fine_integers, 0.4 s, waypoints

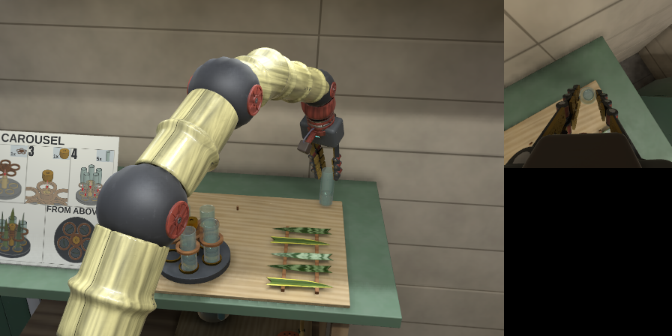R 643 -613 981, 24 -29 -93, -77 -64 0, 33. Camera -454 -66 1665, 83 -26 -49, -29 -96 1
64337,-61252,98091,26590,-12391,5227,3316

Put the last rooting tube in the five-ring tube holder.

62692,-55278,104224,26378,-12727,5206,0
